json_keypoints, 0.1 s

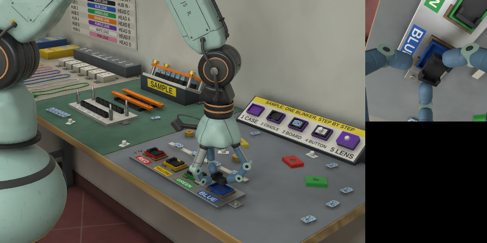R 276 -315 840, 0 0 -100, 100 0 0, 39, tips 0 -25 132, 25 14 133, -26 14 132. Base. Camera -369 -965 1327, 60 71 -36, 76 -65 0
{"arm": {"points": [276.1, -314.6, 960.1, 246.2, -314.4, 840.1, 305.7, -314.6, 840.0], "thumb": [0.0, -24.9, 131.6], "index": [25.4, 13.7, 132.8], "middle": [-25.8, 14.1, 132.4]}, "base": [0.0, 0.0, 0.000]}

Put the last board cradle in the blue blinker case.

{"arm": {"points": [276.5, -314.4, 957.1, 248.0, -314.0, 837.1, 304.8, -314.1, 837.1], "thumb": [0.0, -25.4, 132.2], "index": [22.7, 13.6, 132.0], "middle": [-24.1, 14.1, 132.1]}, "base": [0.1, 0.0, 0.000]}
